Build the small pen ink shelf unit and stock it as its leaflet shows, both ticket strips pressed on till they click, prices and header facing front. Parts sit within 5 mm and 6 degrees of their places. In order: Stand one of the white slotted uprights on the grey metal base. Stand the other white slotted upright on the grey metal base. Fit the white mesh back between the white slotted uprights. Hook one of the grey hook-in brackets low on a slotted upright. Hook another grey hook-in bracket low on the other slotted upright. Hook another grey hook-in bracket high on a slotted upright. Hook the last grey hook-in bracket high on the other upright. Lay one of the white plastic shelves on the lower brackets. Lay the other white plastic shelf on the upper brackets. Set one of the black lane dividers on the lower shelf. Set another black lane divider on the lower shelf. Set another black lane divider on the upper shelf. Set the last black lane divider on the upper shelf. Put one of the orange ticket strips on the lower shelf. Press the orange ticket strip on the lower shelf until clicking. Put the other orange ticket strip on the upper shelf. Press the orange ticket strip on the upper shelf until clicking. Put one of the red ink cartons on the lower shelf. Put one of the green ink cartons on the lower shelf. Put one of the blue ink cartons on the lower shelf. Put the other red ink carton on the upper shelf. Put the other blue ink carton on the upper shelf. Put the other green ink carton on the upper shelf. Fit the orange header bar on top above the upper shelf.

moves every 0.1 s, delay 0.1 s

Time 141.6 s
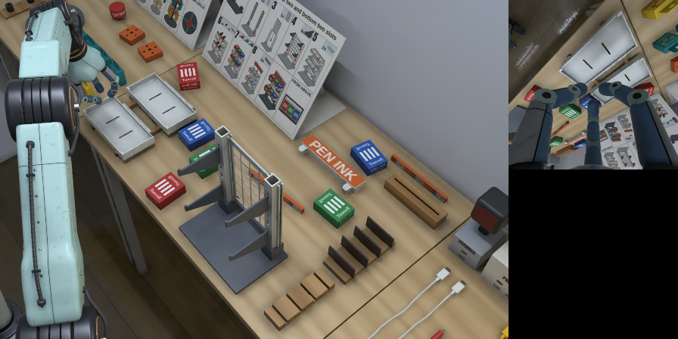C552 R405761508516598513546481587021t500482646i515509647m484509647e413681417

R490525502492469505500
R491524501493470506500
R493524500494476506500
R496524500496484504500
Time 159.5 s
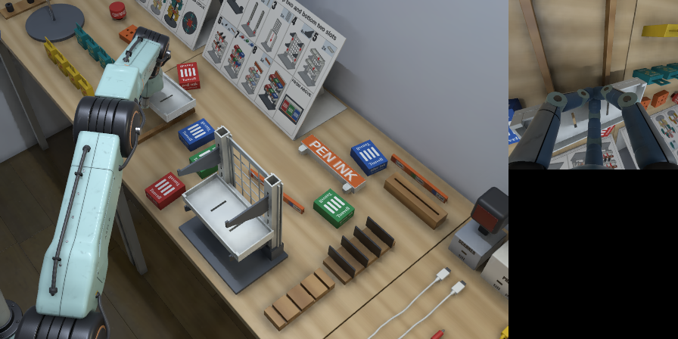C552 R424784529476592530489466593000t500495645i505502645m493507645e434702427

R483498486
R482499485
R484500487
R489500490
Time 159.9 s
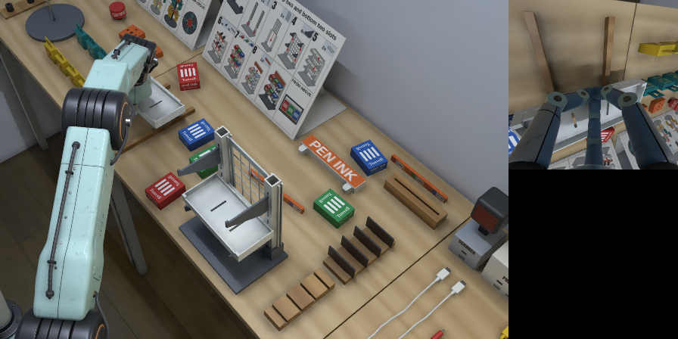C552 R417784523476592531489466593000t500495645i505502645m493507645e431694424

R495499495
hold
hold
hold
hold
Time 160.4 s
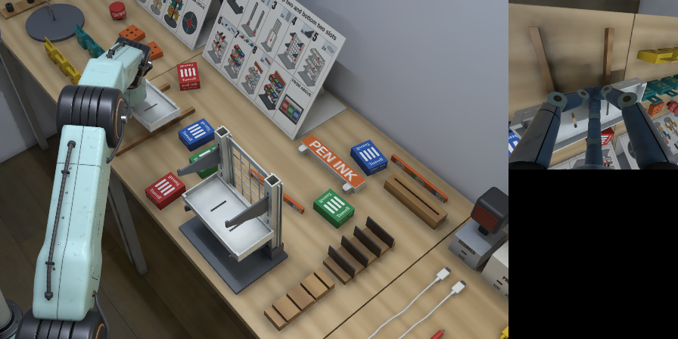C552 R415784521476592530489466593000t500495645i505502645m493507645e430691423

hold
B499496500
B498491500
B496485500
B495481500
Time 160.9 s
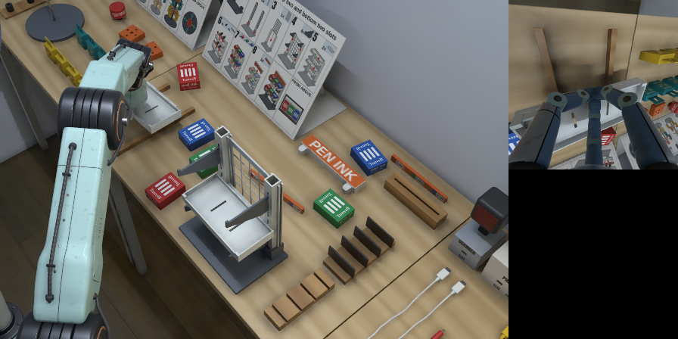C552 R416784519476592530489466594000t500495645i505502645m493507645e431691421

B494477500
B494473500
B493470500
B492468500
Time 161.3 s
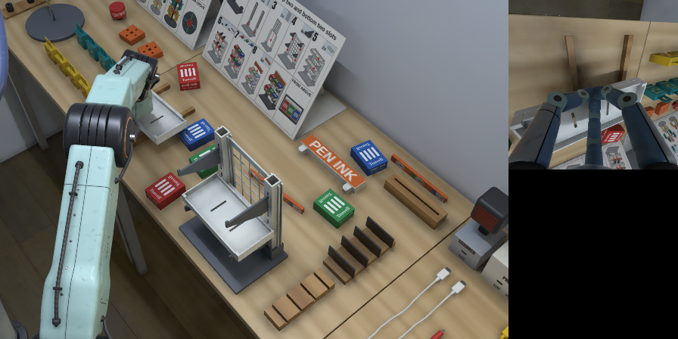C552 R421784509476592530489466594000t500495645i505502645m493507645e435691412

B491466500
B491464500
B491464500
B491463500
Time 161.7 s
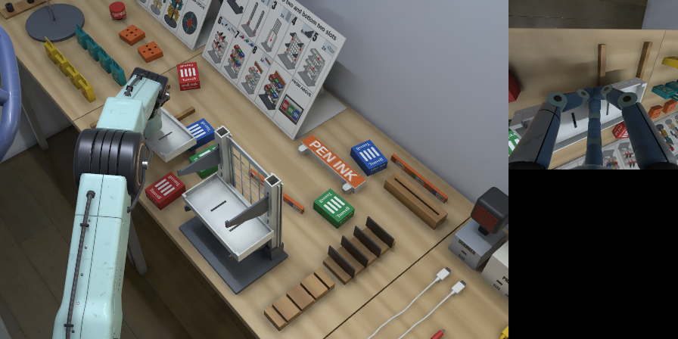C552 R427784494476592530489466593000t500495645i505502645m493507645e442691398

B491465500
B491466500
B492468500
B493470500
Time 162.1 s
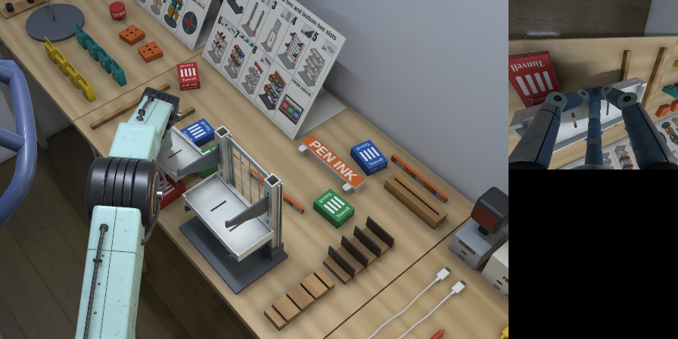C552 R434784480476592530489466593000t500495645i505502645m493507645e449691383

B493473500
B494476500
B495480500
B496485500
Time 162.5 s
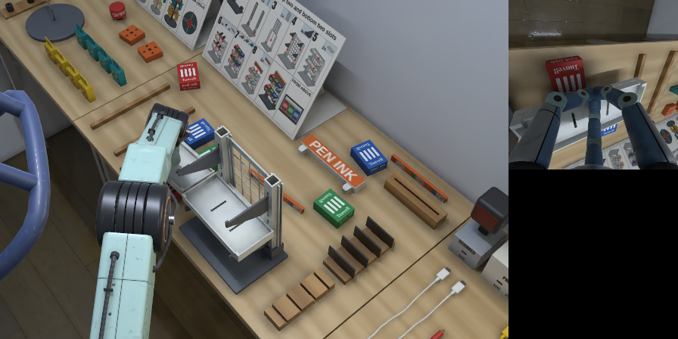C552 R439784470476592530489466593000t500495645i505502645m493507645e454691372

B498490500
R499500501 B499494500
hold
hold
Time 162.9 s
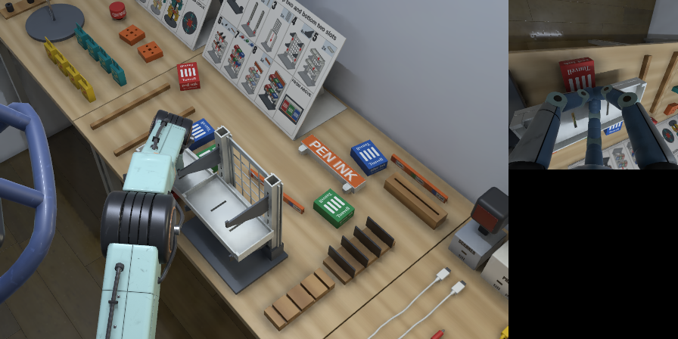C552 R441784465476592530489466593000t500495645i505502645m493507645e456691367

hold
R495493498501499499500
R490485496501497498500
R485476493502496498500
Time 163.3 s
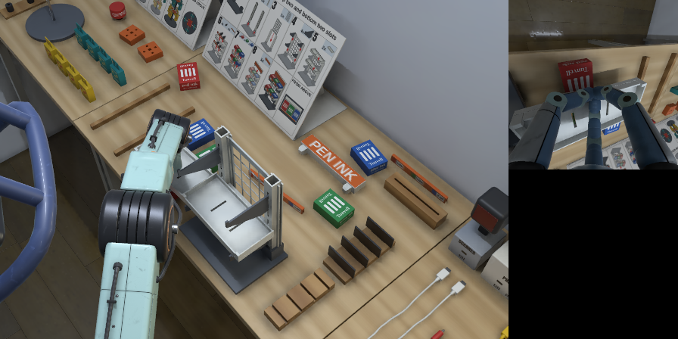C552 R440782465476592531487466593000t500495645i505502645m493507645e456690367

R481470490503495497500
R476461486504493496500
R472455482504492496500
R473453478504491496500
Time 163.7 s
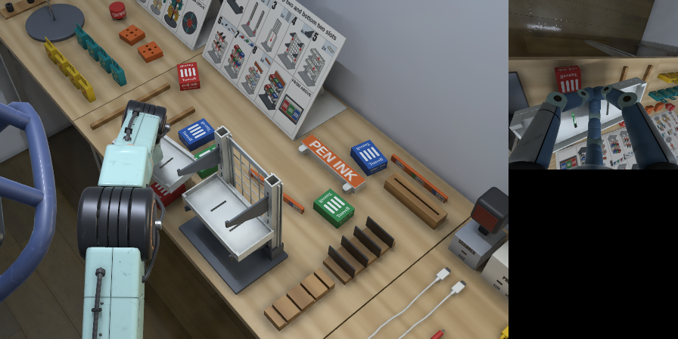C552 R430767460478592533477462590000t500495645i505502645m493507645e452679360

R477453475505491496500
R481451472505491496500
R487452470506491496500
R497451469507492495500
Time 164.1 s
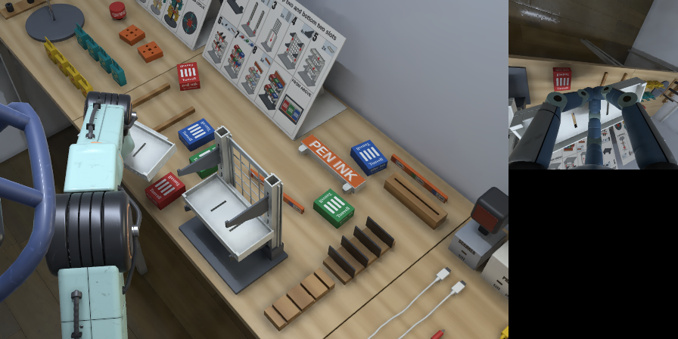C552 R421746448479590538463457582000t500495645i505502645m493507645e448662346

R508452470507493495500
R518451473508495495500
R527454476509497494500
R535459476507500495500
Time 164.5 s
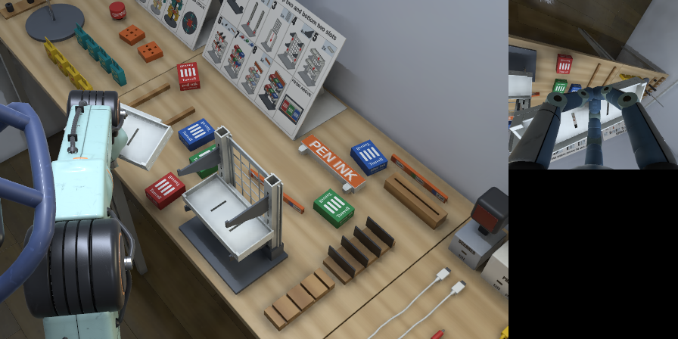C552 R426725436482586547453450573000t500495645i505502645m493507645e451648327

R539468475505504496500
R541487472499509500500
R542507469493513505500
R538523470490515509500m534477465
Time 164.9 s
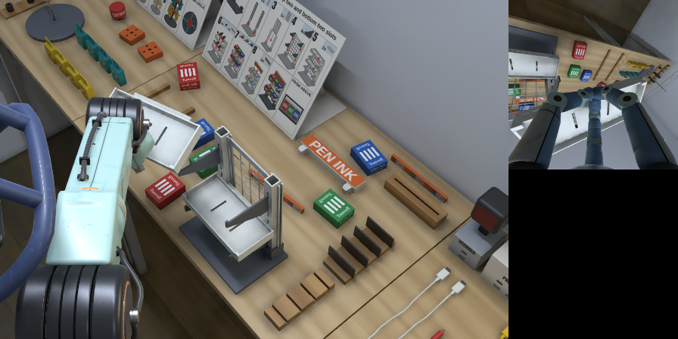C552 R443715424487585551458449575000t500495645i505502645m493507645e456641309

R533532474488516511500
R530533482488514510500
R529529490489512509500
R527522499492509507500
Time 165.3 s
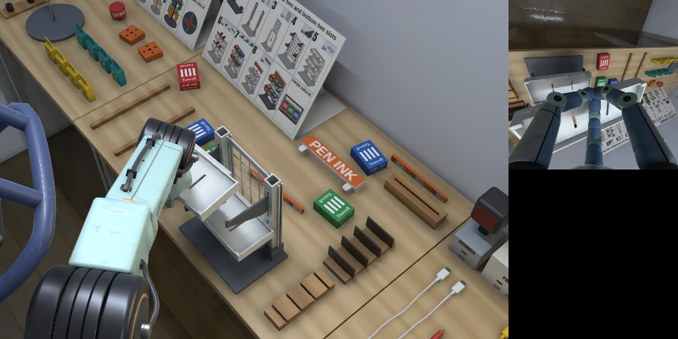C552 R458729414483590539483458589000t500495645i506502645m493507645e459641308

R524516505496505504500
R518510507499502501500
R512506506500501500500
R506502504
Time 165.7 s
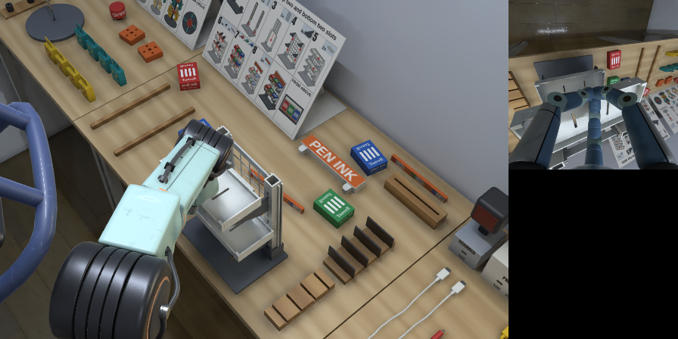C552 R467735416480592535492463593000t500495645i505502645m493507645e463644315

R502500501
hold
hold
R500499501500503500500
R501499503500505500500
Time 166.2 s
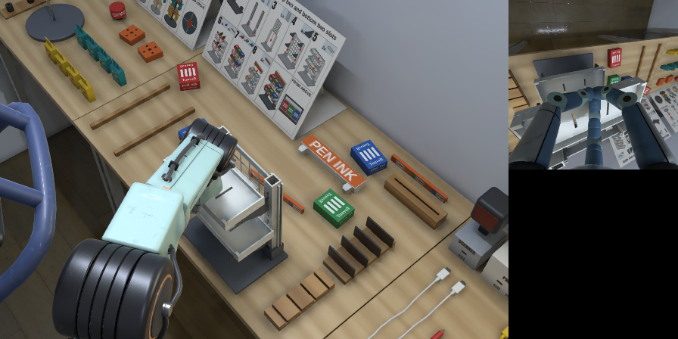C552 R468736417481592535492463592000t500495645i505502645m493507645e464645316

R502499505500505500500
R503499506501505500500
R505499507
R506499507500500500500
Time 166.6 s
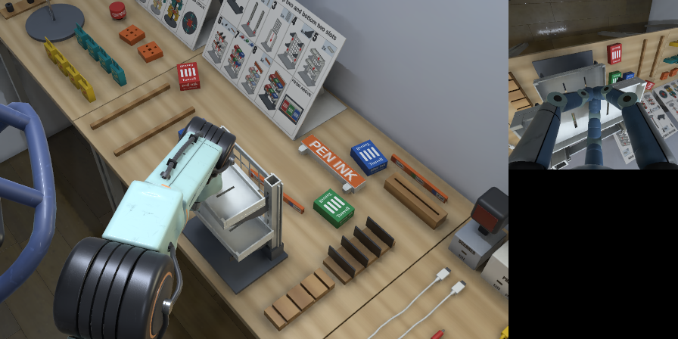C552 R469736418482592536499463593000t500495645i506502645m493507645e464645317

R507499504500497500500
R507500501501495500500
R506503499501496500500
R504506499500498499500
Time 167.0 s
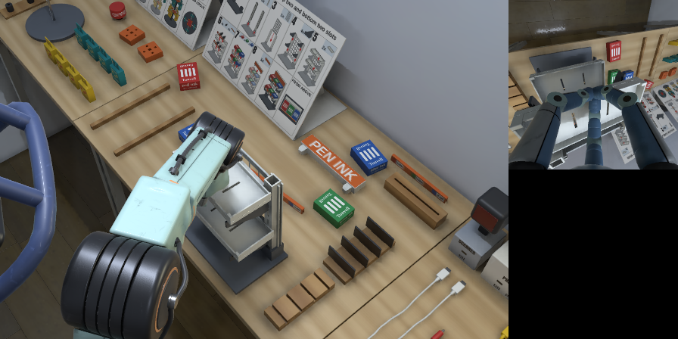C552 R472735421482591536497463593000t500495645i505502645m493507645e465646319

R503508500
R501508500501499499500
R500505499
R500501499501500499500
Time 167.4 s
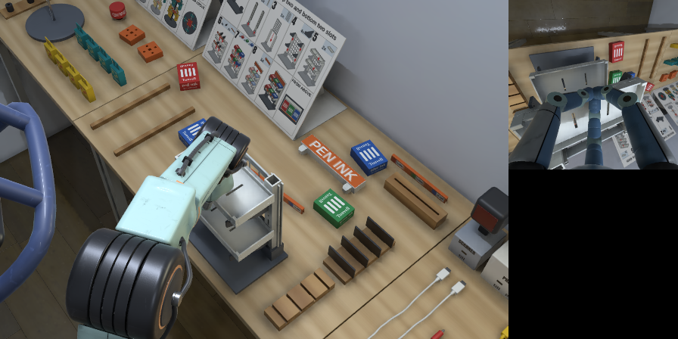C552 R473739420481591536494462592000t500495645i506502645m493507645e466647321

hold
hold
R500502500t500523484i472485475m527482476
Rt500508495i489494493m511493493
Rt500499500i501500500m499500500
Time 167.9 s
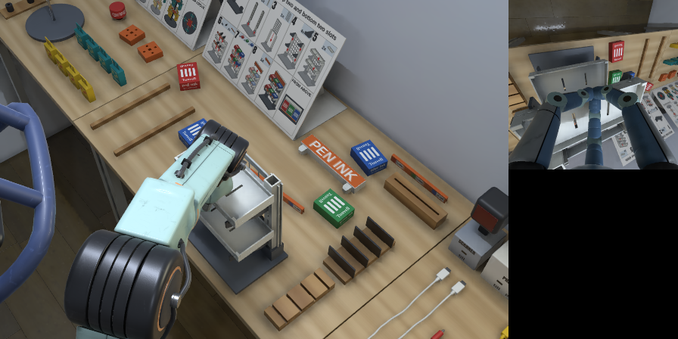C552 R473739420482591537494461592000t500494645i506502645m493507645e466647320

R501501501499500500500t500497500i503501500m497501500
Rt500495500i504502500m496502500
R500502501t500490500i507505500m491503500
Rt500489501i508506501m489503502
Rm487503502
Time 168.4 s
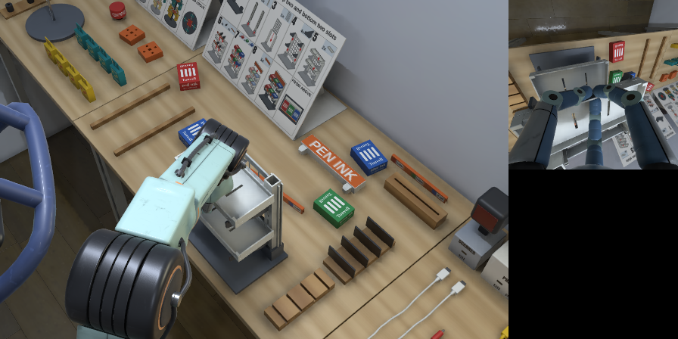C552 R473739420482591536494462592006t500490645i509504645m491509645e466647320

R500500500t500498501i503503501m488502503
R500496500m489501503
R501491500m491500503
R501485501m497499502
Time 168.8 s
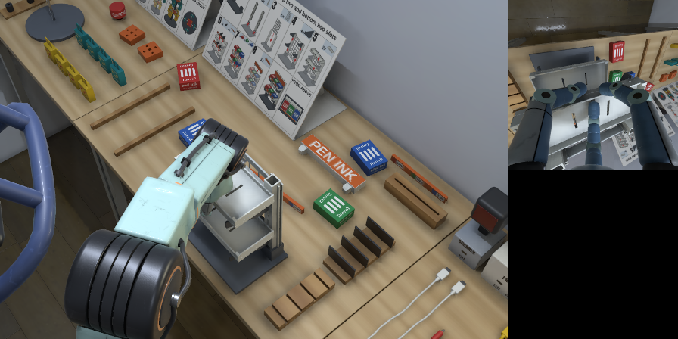C552 R473738420482591536494462592024t500481647i516509646m480512646e466647320

R500483501m506498500
R499486500m508498499
R500490500m507498499
R500495500
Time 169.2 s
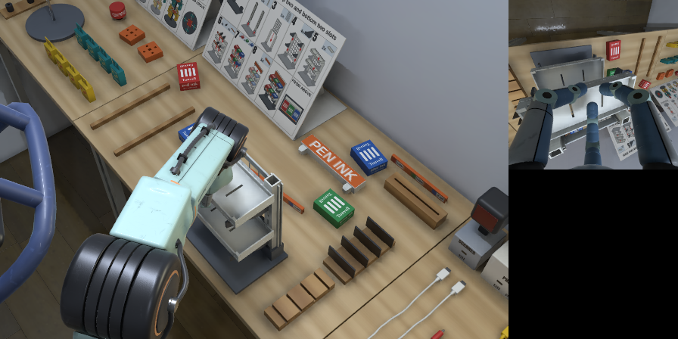C552 R473732420482591536494462592023t500482647i516509646m480510647e465646318

hold
R500500500
hold
R501500500500501500500
R504498497499505502500
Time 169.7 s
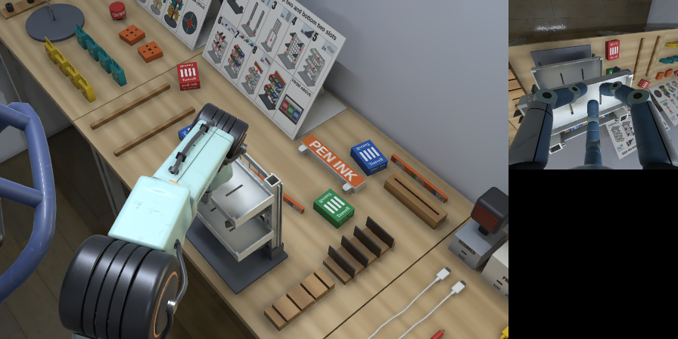C552 R473730420482591536494462592021t500482647i516509646m483509647e465645318

R508496494497510505500
R515494491494516508500
R521492488492522510500
R525492486491526511500
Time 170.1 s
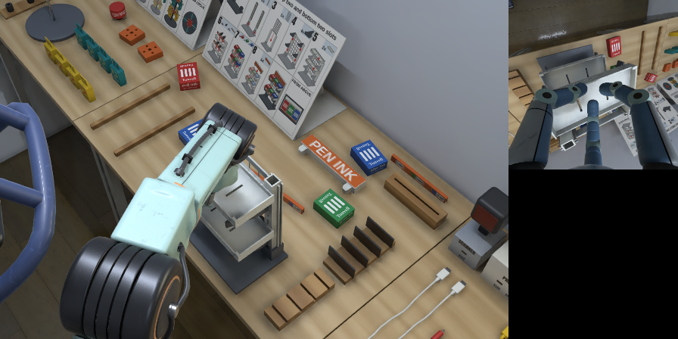C552 R477729418480592535510467594021t500482647i516509646m484509647e466645317

R527493485489529512500
R529495485488530511500
R530498485488530510500
R531502486489530509500
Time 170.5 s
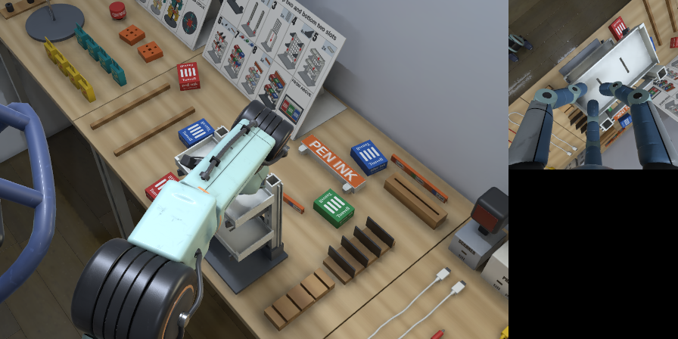C552 R489726411478593529553487584021t500482647i516509646m484509647e469646316

R533506488489530509500
R534509491489530509500
R535512493490530509500
R533514495492530510500
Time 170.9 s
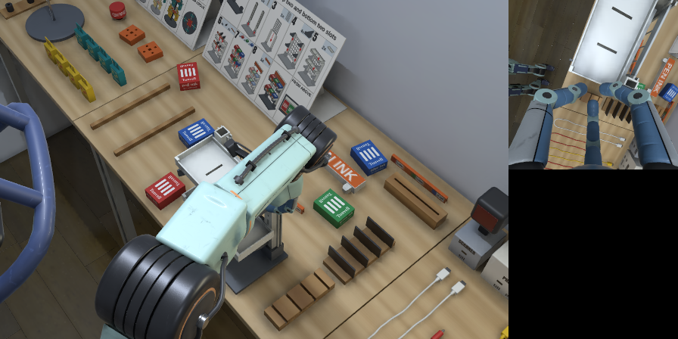C552 R501727406476594524583507556021t500482647i516509646m484509647e475648319

R532516497494531511500
R532518499495531513500
R532519501496531514500
R532521501497530514500
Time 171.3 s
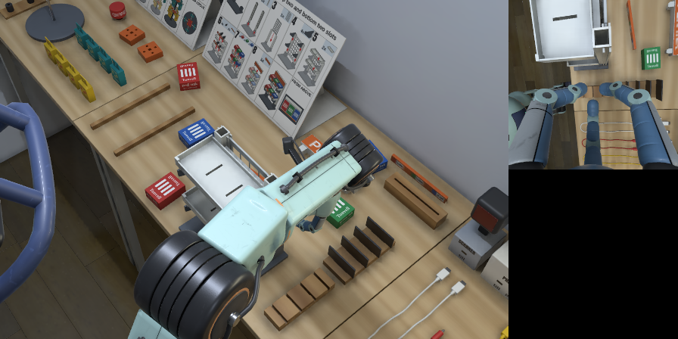C552 R518735404470592526595529505021t500482647i516509646m484509647e484654323

R533523500497529515500
R535526499497529516500
R535529498497529516500
R535533495496528517500
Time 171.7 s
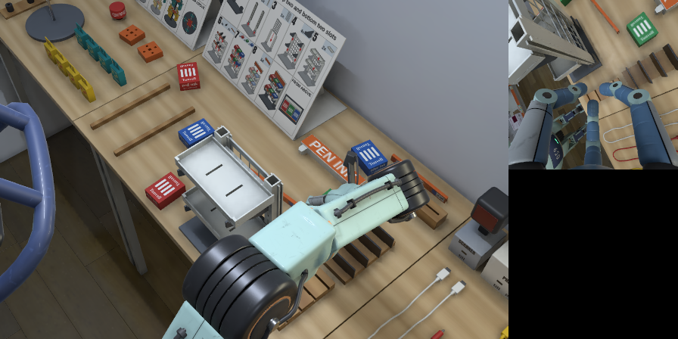C552 R530743405464586535582547467021t500482647i516509646m484509647e497662326

R535537493496527518500
R533541491496526517500
R530543490495524517500
R525541491496521516500
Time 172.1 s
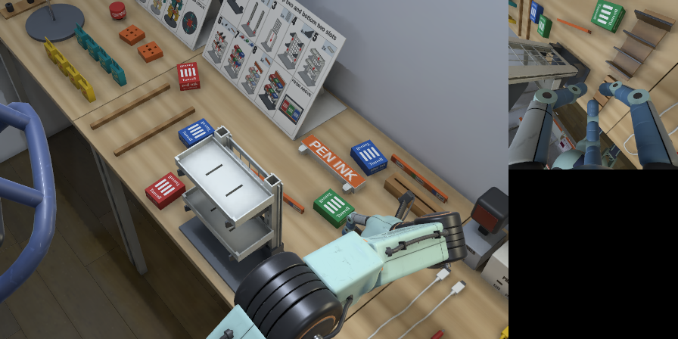C552 R548761403458577547540563433021t500482647i516509646m484509647e511675327

R519539493497517513500
R511535496497513510500
R505529500498509507500
R500521503499506504500
